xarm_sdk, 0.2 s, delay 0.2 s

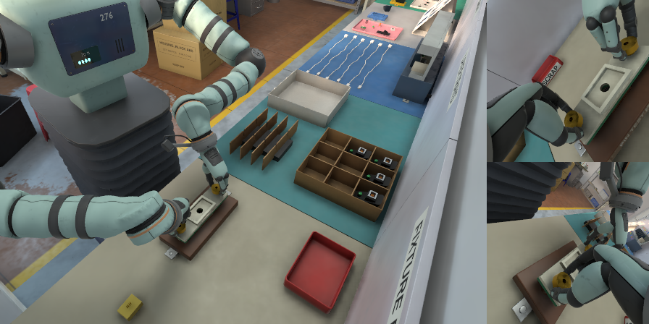R 477 -112 69, 0 0 -100, -36 93 0, 14, tips 15 21 104, 13 58 105, 5 37 57. L 458 26 68, -1 0 -100, -100 6 1, 14, tips 12 -21 104, 13 -58 105, 5 -36 56. Base. Camera 817 -309 657, -45 55 -71, 75 66 3
right.set_servo_cartesian([476.9, -112.4, 68.6, -179.9, 0.0, -158.9])
right.set_gripper_position(152)
right.move_thumb(14.7, 20.7, 104.4)
right.move_index(12.8, 58.4, 105.3)
right.move_middle(5.3, 36.9, 57.2)
left.set_servo_cartesian([457.8, 26.1, 68.0, 179.5, 0.0, -93.4])
left.set_gripper_position(148)
left.move_thumb(11.7, -20.7, 104.2)
left.move_index(12.6, -58.4, 105.4)
left.move_middle(5.2, -36.3, 55.7)
base.move(0.0, 0.0, 0.0)

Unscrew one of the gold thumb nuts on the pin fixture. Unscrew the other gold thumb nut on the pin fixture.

right.set_servo_cartesian([476.7, -112.7, 68.9, -179.5, -0.1, -205.6])
right.set_gripper_position(214)
right.move_thumb(14.8, 16.7, 104.4)
right.move_index(12.8, 62.4, 105.3)
right.move_middle(5.3, 36.9, 59.3)
left.set_servo_cartesian([457.1, 25.9, 68.3, 179.9, 0.0, -139.8])
left.set_gripper_position(211)
left.move_thumb(12.6, -16.6, 104.2)
left.move_index(12.6, -62.4, 105.4)
left.move_middle(5.2, -36.2, 60.9)
